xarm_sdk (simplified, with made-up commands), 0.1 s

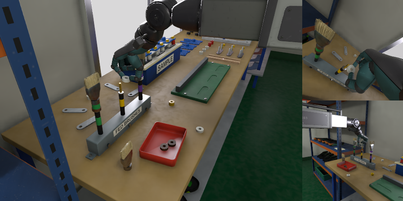R 739 47 181, 0 0 -100, 100 -4 -1, 3, tips 18 30 104, 18 64 105, 7 33 77, -8 30 69, -17 31 61. Camera 382 533 480, 42 -74 -53, -87 -49 0
arm.set_servo_cartesian([739.4, 47.5, 181.2, -179.7, -0.1, 87.5])
arm.set_gripper_position(30)
arm.move_thumb(17.6, 30.3, 104.2)
arm.move_index(18.0, 64.2, 104.7)
arm.move_middle(6.6, 33.0, 76.7)
arm.move_ring(-7.7, 29.6, 68.9)
arm.move_little(-17.0, 30.7, 61.5)

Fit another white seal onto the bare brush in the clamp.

arm.set_servo_cartesian([756.8, 56.5, 183.2, -179.7, -0.1, 89.5])
arm.set_gripper_position(0)
arm.move_thumb(17.6, 33.1, 102.3)
arm.move_index(18.8, 61.6, 104.1)
arm.move_middle(6.5, 33.1, 76.6)
arm.move_ring(-8.0, 29.6, 67.6)
arm.move_little(-16.2, 30.8, 61.9)
